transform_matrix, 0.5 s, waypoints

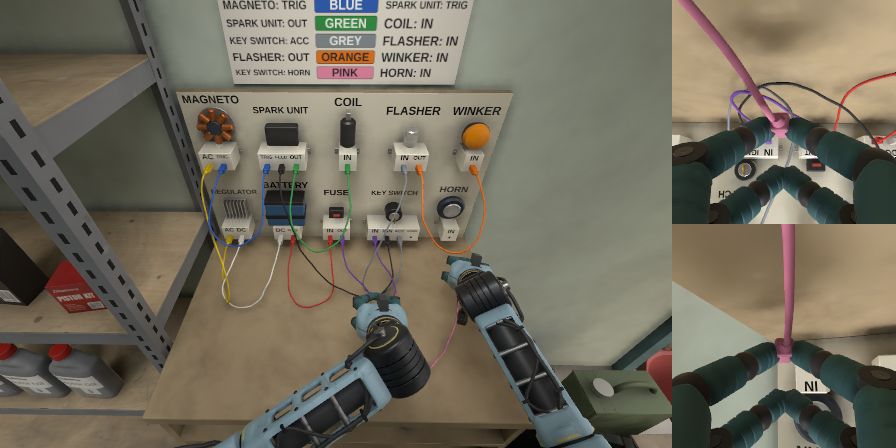R 631 -296 892, 78 -24 -58, 30 95 0, 4, tips 18 -10 129, 19 11 130, -19 5 130, -19 -4 130. L 508 -75 923, 79 1 -61, -1 100 1, 5, tips 19 8 130, 19 -13 131, -19 -4 130, -19 4 129. Base. Head 0 41. Camera 138 -1 1460, 75 0 -66, 0 -100 0
right matrix: -0.551 0.302 0.778 0.631 0.177 0.953 -0.245 -0.296 -0.816 0.003 -0.578 0.892; gripper: 0.004; thumb: 0.018 -0.010 0.129; index: 0.019 0.011 0.130; middle: -0.019 0.005 0.130; ring: -0.019 -0.004 0.130
left matrix: -0.615 -0.009 0.788 0.508 0.000 1.000 0.012 -0.075 -0.789 0.007 -0.615 0.923; gripper: 0.005; thumb: 0.019 0.008 0.130; index: 0.019 -0.013 0.131; middle: -0.019 -0.004 0.130; ring: -0.019 0.004 0.129
base: 0.000 0.000 0.000
head: 0.001 0.714

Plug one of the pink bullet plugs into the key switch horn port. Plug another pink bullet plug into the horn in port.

right matrix: -0.560 0.010 0.829 0.696 0.005 1.000 -0.008 -0.300 -0.829 0.000 -0.560 0.884; gripper: 0.000; thumb: 0.018 0.023 0.105; index: 0.019 -0.036 0.085; middle: -0.019 -0.038 0.085; ring: -0.019 0.040 0.083
left matrix: -0.577 0.349 0.738 0.525 0.215 0.937 -0.275 -0.150 -0.788 0.000 -0.616 0.938; gripper: 0.000; thumb: 0.019 -0.024 0.106; index: 0.019 0.035 0.085; middle: -0.019 0.039 0.085; ring: -0.019 -0.037 0.085
head: 0.003 0.713
